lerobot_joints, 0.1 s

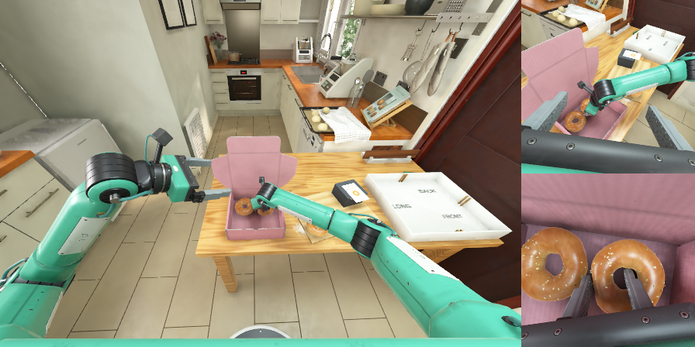R joints 51 14 -74 74 -143 66 -140, 680 0 30, 38 13 -92, 34 -94 1, 45. L joints 37 43 -21 142 -115 75 8, 475 121 432, 53 -69 -49, -82 -55 -12, 110. Torso joints 731. Base. Head 0 42. Camera 139 1 748, 74 0 -67, 0 -100 0
{"right_j1.pos": 51.4, "right_j2.pos": 13.6, "right_j3.pos": -73.7, "right_j4.pos": 73.7, "right_j5.pos": -143.1, "right_j6.pos": 66.0, "right_j7.pos": -139.8, "right_grip.pos": 41, "left_j1.pos": 36.8, "left_j2.pos": 43.0, "left_j3.pos": -21.2, "left_j4.pos": 141.9, "left_j5.pos": -115.2, "left_j6.pos": 74.9, "left_j7.pos": 8.0, "left_grip.pos": 100, "t1.pos": 730.8, "forward.pos": 0.0, "left.pos": 0.0, "turn_left.pos": 0.0, "pan.pos": -0.1, "tilt.pos": 42.0}

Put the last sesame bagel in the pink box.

{"right_j1.pos": 51.6, "right_j2.pos": 14.1, "right_j3.pos": -73.6, "right_j4.pos": 75.1, "right_j5.pos": -142.9, "right_j6.pos": 67.0, "right_j7.pos": -139.4, "right_grip.pos": 41, "left_j1.pos": 36.8, "left_j2.pos": 43.0, "left_j3.pos": -21.2, "left_j4.pos": 141.9, "left_j5.pos": -115.2, "left_j6.pos": 74.9, "left_j7.pos": 8.0, "left_grip.pos": 100, "t1.pos": 730.9, "forward.pos": 0.0, "left.pos": 0.0, "turn_left.pos": 0.0, "pan.pos": -0.1, "tilt.pos": 42.0}
